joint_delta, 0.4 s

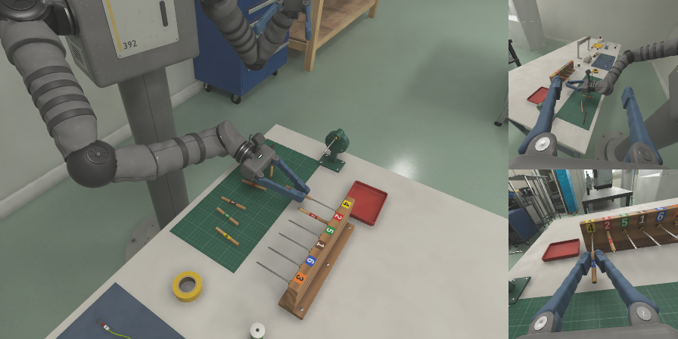R joints 59 10 -103 95 5 -89 -54, 592 114 64, 93 26 -26, 27 -96 0, 6. L joints -7 30 60 142 -100 116 -65, 301 297 338, 52 -81 -26, -85 -53 -5, 124. Camera 937 -356 697, -54 48 -70, 65 76 2

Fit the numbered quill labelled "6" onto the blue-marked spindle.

R483589488613478457515494 L500500500500500500501500
